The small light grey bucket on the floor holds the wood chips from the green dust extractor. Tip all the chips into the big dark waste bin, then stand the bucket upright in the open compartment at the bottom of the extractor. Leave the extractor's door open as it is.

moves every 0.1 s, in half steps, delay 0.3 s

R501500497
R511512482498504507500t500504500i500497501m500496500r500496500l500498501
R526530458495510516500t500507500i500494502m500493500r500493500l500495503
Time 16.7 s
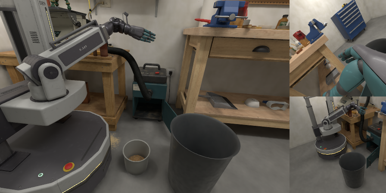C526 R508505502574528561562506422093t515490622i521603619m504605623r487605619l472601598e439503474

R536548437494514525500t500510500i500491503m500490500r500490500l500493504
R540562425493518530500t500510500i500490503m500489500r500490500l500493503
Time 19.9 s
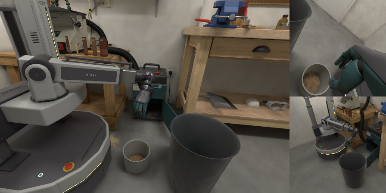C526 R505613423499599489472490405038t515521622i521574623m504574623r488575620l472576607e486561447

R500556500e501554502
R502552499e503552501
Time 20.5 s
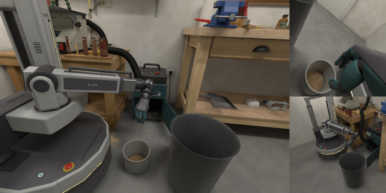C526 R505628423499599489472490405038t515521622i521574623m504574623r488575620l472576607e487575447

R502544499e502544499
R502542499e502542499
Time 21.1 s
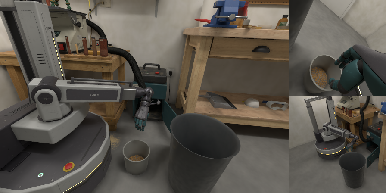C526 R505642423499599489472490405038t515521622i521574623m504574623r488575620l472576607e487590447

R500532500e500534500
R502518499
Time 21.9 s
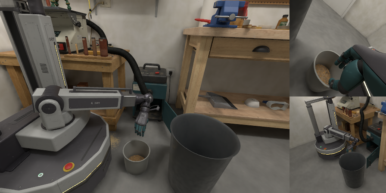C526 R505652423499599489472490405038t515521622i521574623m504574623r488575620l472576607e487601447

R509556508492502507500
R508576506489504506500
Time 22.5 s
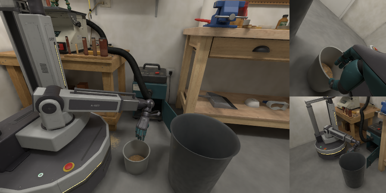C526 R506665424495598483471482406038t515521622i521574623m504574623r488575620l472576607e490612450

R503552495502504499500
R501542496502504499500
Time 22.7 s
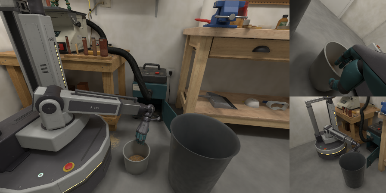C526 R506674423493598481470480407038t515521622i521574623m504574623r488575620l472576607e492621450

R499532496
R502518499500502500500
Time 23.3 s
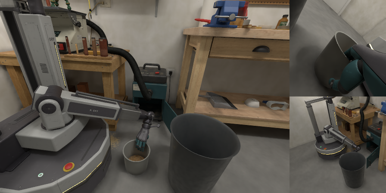C526 R506687422493598482467481408038t515521622i521574623m504574623r488575620l472576607e494633449

Rt500506500i500493500m500495500r500494500l500494500
Rm500495500r500494500
Rt500505500i500493500m500495500r500494500l500494500
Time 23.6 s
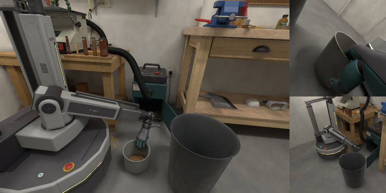C526 R506687422493598482467481408038t515521622i521574623m504574623r488575620l472576607e494633449

Rt500504500i500493499m500495500r500494500l500493500
Rt500504500i500493499m500495500r500494500l500494500
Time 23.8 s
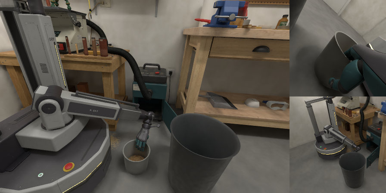C526 R506687422493598482467481408033t515523622i521571623m504572623r488572620l472574608e494633449

Rt500504500i500495499m500495500r500494500l501495500
Rt500505500m500495500r500494500l501496500
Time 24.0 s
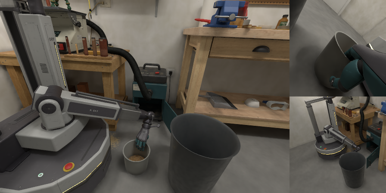C526 R506687422493598482467481408026t515527622i521567623m504568623r488568620l472570607e494633449

Rt500505500m500495500r500494500l500496500
Rt500505500m500495500r500494500l500497500
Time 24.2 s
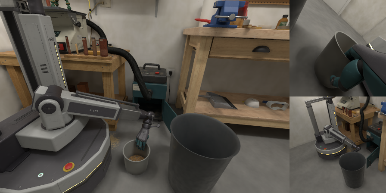C526 R506687422493598482467481408020t515529622i521562623m504565623r488564620l472565608e494633449

Rt500505500m500495500r500494500l500497500
Rt500505500m500495500r500495499l500497500
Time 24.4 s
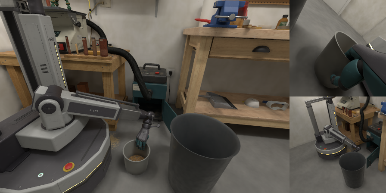C526 R506687422493598482467481408014t515531622i521560622m504562623r488561620l473563608e494633449

Rt500505500m500495500l500501500
Rt500501500m500495500
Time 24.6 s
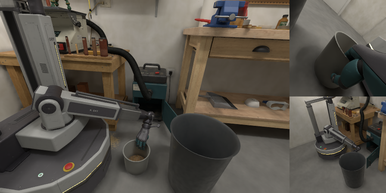C526 R506687422493598482467481408010t515535622i521559622m504559623r488557620l472561608e494633449

Rt501508497i500501500m500498499r500501500l500501500
Rt503521489i499493498m500496497r500500499
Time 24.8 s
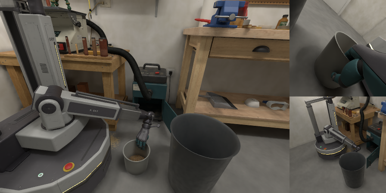C526 R506687422493598482467481408005t515537622i521559622m504556623r488553620l472559608e494633449

Rt504531482i499487496m501493495r500498499
Ri499485495m501491494r501494497l501499500
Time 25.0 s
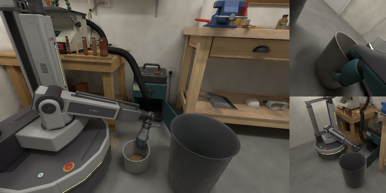C526 R506687422493598482467481408003t515538623i521559622m504553623r487553619l472560608e494633449

Rt502524486i500486495m501491495l501498500
Rt501519490i500489496m500493496r501495498
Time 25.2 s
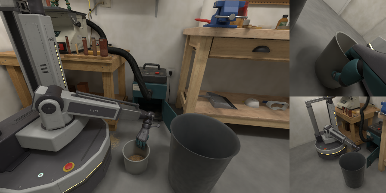C526 R506687422493598482467481408000t516542621i521559622m504553623r487554620l472560608e494633449

R500496500i500490497r501497499l500498500
R500488500l499497500
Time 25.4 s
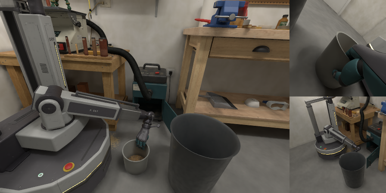C526 R506687422493598482467481408000t517543620i520559622m505552622r487554619l472560608e494633449

R500478500t500519490m500494497
R500462500
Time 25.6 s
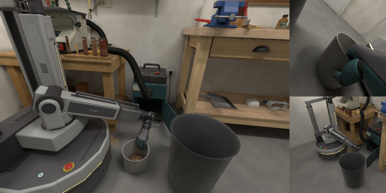C526 R506687422493598482467481408000t517543620i521559622m505552622r488553619l473559608e494633449

R500448500i499488496r500497499l501498500
R500444500t500520490i499487496
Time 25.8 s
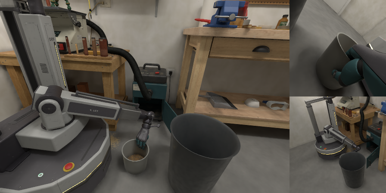C526 R506686422493598482467481408000t517543620i521559622m505552622r488553619l473558608e494632449

R502448499t501524487i500485495m500492496r500496498
R499462498t501527484i500483494
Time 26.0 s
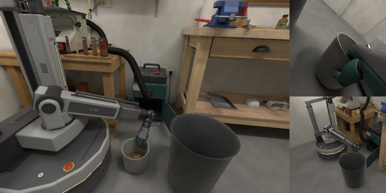C526 R506682422493598482467481408000t517543620i521559622m504552622r488553619l472556607e493629449

R500476500t502529482i500482493m501491495r501496498
Rt502530482i499481493m502490495
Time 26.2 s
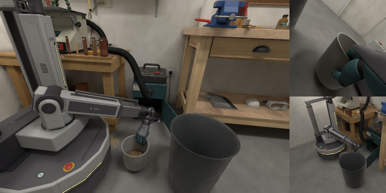C526 R506676422494598483467481408000t517543620i520559622m504552622r488552619l473555607e493624449

hold
hold
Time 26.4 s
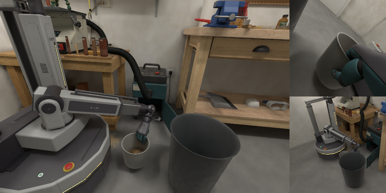C526 R506672422494598482467481408000t517543620i521559622m503552622r488552618l473555607e493620449

R501460483501494502500
R500422468501488502500t500529482m498491495r500497499
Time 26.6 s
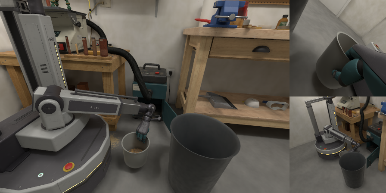C526 R506670422494598482467481408000t517543620i522558622m505551622r488552618l473555607e493619449

R498396456501486502500
R499386452501484502500
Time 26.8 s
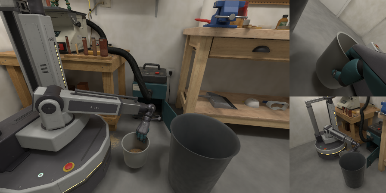C526 R506670422493598482467481408000t518543621i521558622m507551622r488552618l473555607e493619449

R498380450501482502500
R500380449498482501500
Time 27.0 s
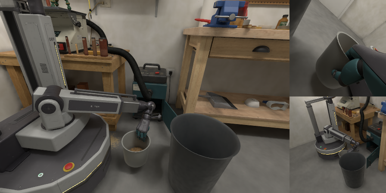C526 R506662419494598483471482406000t518543621i521558622m506551622r488552618l473555607e491612446

R500380451498482501500
R500380451498482501500
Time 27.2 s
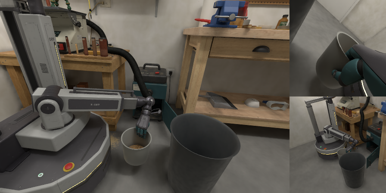C526 R506650414494598484477483404000t517543621i521558622m504551622r488552619l473555607e488601441

R501380453498482501500
R501380453499480503500t500529483m501491496r500496498
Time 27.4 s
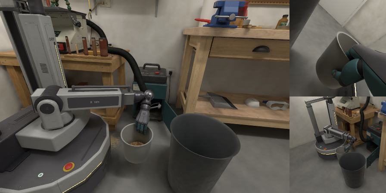C526 R506636408495599484483483403000t517543621i521558622m504551622r488552619l473555607e485590437

R502380455499480504500
R504380456497478505500
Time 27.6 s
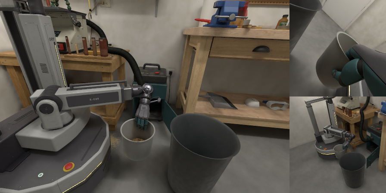C526 R506623403496599484490483402000t517543621i521558622m504551622r488552619l473555607e482579432

R507378458498474507500
R509378459499468511500
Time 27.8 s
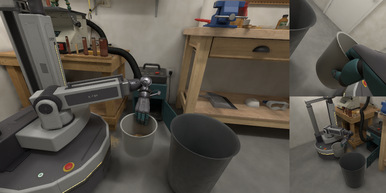C526 R505610398497599484498484401000t517543621i521558622m504551622r488552619l473555607e480569428

R522384465501460516500
R537396471503454520500
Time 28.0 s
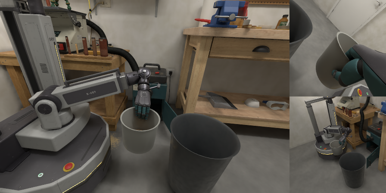C526 R506597393496599484506484402000t517543621i521558622m505551622r487552618l473555607e478558424

R550418479501452527500t499529484l499499500
R558440489500454532500
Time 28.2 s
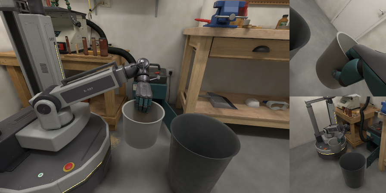C526 R506583389495598484518485403000t517543621i521558622m505551622r487552618l473555607e477547420

R562458496497456535500
R560472497496458537500
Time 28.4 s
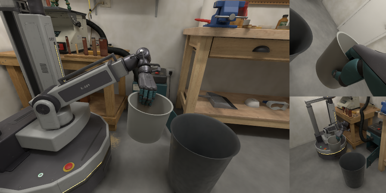C526 R510572386490598484535488407000t517543621i521558622m505551622r487552618l473555607e479536416

R556484498493460541500
R554490499489464542500
